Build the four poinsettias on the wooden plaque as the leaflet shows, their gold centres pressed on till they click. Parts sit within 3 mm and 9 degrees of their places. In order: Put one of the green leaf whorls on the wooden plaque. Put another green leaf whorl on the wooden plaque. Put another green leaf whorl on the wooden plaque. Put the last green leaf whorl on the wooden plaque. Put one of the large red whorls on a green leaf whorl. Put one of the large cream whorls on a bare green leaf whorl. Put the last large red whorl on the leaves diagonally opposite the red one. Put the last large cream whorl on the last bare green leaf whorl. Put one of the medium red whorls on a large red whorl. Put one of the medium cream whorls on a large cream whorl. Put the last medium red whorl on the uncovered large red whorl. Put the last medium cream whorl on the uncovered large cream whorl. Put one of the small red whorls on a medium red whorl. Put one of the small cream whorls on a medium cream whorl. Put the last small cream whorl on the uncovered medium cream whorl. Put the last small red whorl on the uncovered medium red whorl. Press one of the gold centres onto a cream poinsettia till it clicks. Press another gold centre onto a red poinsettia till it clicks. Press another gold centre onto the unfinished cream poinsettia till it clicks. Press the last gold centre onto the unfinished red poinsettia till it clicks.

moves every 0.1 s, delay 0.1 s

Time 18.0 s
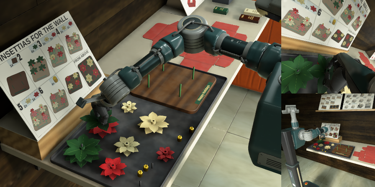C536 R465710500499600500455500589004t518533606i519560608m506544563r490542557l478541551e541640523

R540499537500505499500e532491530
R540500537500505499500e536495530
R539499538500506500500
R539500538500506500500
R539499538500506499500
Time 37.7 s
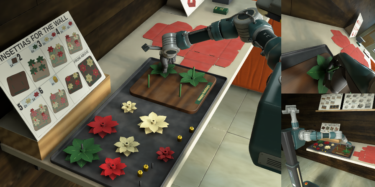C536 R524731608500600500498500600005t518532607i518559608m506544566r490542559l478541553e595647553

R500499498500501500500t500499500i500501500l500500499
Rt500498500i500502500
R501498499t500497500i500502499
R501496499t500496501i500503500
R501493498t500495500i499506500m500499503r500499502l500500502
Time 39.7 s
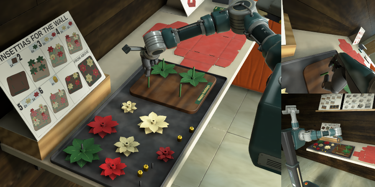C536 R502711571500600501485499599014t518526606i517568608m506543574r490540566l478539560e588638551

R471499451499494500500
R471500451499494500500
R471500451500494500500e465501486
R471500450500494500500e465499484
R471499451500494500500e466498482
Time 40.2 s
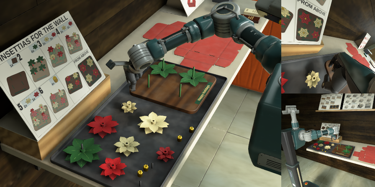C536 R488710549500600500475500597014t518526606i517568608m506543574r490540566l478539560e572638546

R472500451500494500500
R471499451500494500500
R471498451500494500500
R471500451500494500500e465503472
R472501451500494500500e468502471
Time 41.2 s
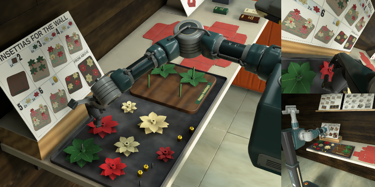C536 R456713497500600500455500589014t518526606i517568608m506543574r490540566l478539560e538642519

R477523460500494501500
R486529475500495500500
R495529490501496500500
R500523499e500512494
R501515500500499501500e499507496
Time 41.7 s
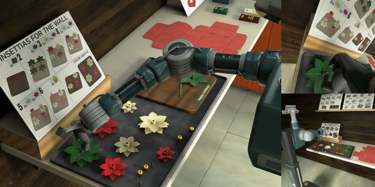C536 R448725483501600500447500585014t518526606i517568608m506543574r490540566l478539560e530651503

R501507500
hold
hold
R501499499
hold
hold
hold
R501500500
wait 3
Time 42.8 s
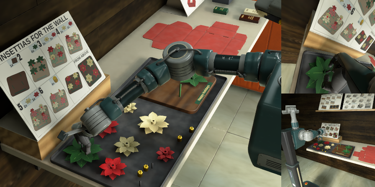C536 R448728483500600500447500585014t518526606i517568608m506543574r490540566l478539560e530653503

R501503499
R501506499
R501508499
R501508499
Re502509499
hold
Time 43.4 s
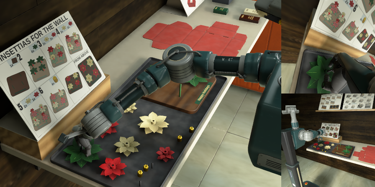C536 R448731483500600500447500585014t518526606i517568608m506543574r490540566l478539560e530655502

hold
hold
Rt500503500i500498500
R501501499t500505500i501495500
hold
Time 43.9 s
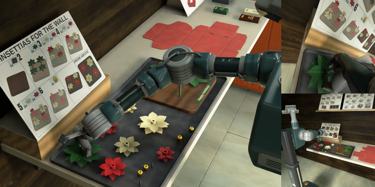C536 R448732483500600500447500585013t518527606i517567607m506543574r490540566l478539560e530656502

Ri500496501
Rt500502500i500496501
Rt500497500i500496500
hold
Rt500502499i500498499m500500499
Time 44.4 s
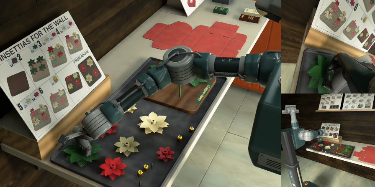C536 R448732483500600500447500585007t518529606i518560608m506543574r490540566l478539560e530656502

Rt501507498i501496498m500500497r500500498l501500498
Rt501509497i501494497r500500497
R501499499t500506497m500500497l501500497
R501496499t500507497i501492496m500500497r500500497
R500491500m500500497r500500497l500500498
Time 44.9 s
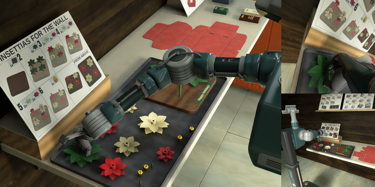C536 R448732483500600500447500585005t518532606i518559608m506544570r491540563l479539557e530656502

R500484500m500500497l500500498
R501479499m500500497r500500497l500500498
R501474499
R502471501m500500497r499501497l500501498e502482507
R508470510500502500500e506480515
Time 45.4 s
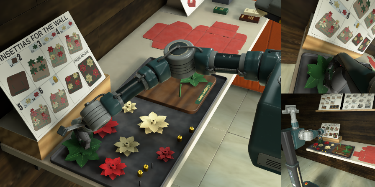C536 R448722483500600500447500585004t518532606i518559608m507544566r491540559l479540554e530652504

R515471522500504500500e510481523
R523477535500506500500m500501498r500501499l500501498e517486532
R528484543500507500500e522489536
R531491547500508500500e528492538
R532494548500508499500r500502499e528495536
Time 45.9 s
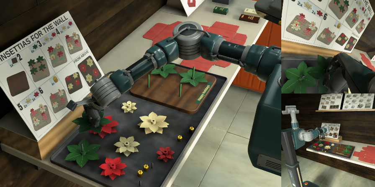C536 R458711499499600500455499589005t518532607i518559608m507545563r490541557l478541551e538643518

R531496548500508499500e530496533
R531498547500508499500e530497530
R531499547500508500500
R531500547500508500500
R531500548500508500500
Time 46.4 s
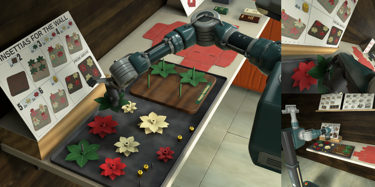C536 R474709525499600500468500595005t518532607i518559608m507545562r490543556l478541551e554640535

R531499548500508500500
R532500547500508499500
R532500547500508499500
R531499547501508500500
R531499547501508500500
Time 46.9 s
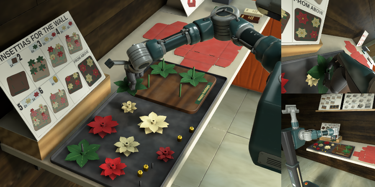C536 R490710550500600500482500598005t518532607i518559608m507545562r490543556l478541551e572642546

R531499547500508500500
R530500546500508500500
R526501539501507500500
R520503529501505500500
R512505517500503500500
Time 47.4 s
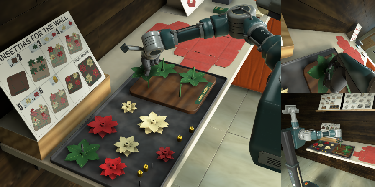C536 R505710573500600500495500600005t518532607i518559608m507545562r490543556l478541551e587643551

R506507508
R502505502
hold
hold
hold
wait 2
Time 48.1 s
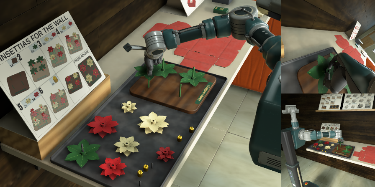C536 R507713577500600500497500600005t518532607i518559608m507545562r490543556l478541551e590644552

R500501497500501500500
R500503495
R500504496500501500500
R501505497
R501505498
R501505498
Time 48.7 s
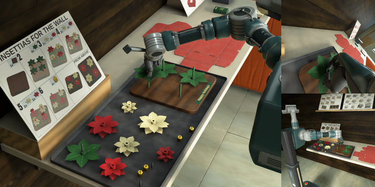C536 R507714576500600500498500600005t518532607i518559608m507545562r490543556l478541551e589645552

R500503499
hold
hold
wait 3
R500498498
hold
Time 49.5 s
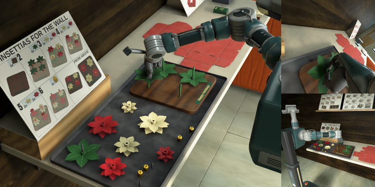C536 R507716576500600500498500600005t518532607i518559608m507545562r490543556l478541551e589646552

hold
hold
R500505498t500505497i502493496
R500513499t499504498i501494497
R501523499t500503498
R501528498501500500500i501495498
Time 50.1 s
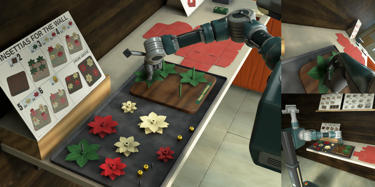C536 R507718576500600500499500600005t517532606i519560608m507545562r490543556l478541551e588647551

R501526499i501495498m500500501
R500519499t500502499r500500501l500500501
R500511499m500500502
R501505498i501496498r500499501l501500501
Rr500499501
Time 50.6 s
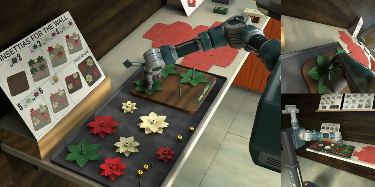C536 R507730576500600500499500600005t517532607i518560608m506545564r490543557l478541552e586652550

Rm500500501l501500501
R500499499
hold
Rt500501499i500497499
R500499498500502500500i500499500e495499499
R500499498500504500500t500499500i500501500e496497499
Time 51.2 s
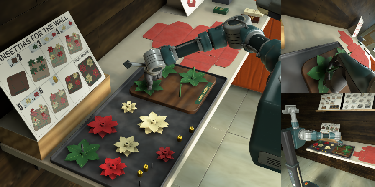C536 R507730576500600500499500600005t517532607i519560608m506545565r490542558l479541553e586652550

Rt500498500i500501500
R501499499t500497500i500502499
R501498499t500497500
R501496499t500495501i500506500m500500501r500500501l500499501
R501494499t500497500i499505500m500499505r500499504l500500502
